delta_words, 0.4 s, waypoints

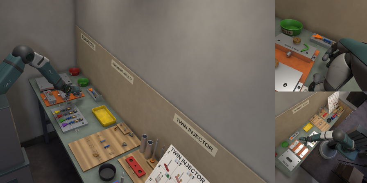R -369 1011 1338, -22 92 34, 84 0 55, 24, tips 17 20 106, 16 74 107, 7 44 74. Base. Camera 1069, 7 57 82, 99 -12 0

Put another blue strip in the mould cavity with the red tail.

R right 0 tipaway 0 open 1t500499500i500500500m500500500 B492500500
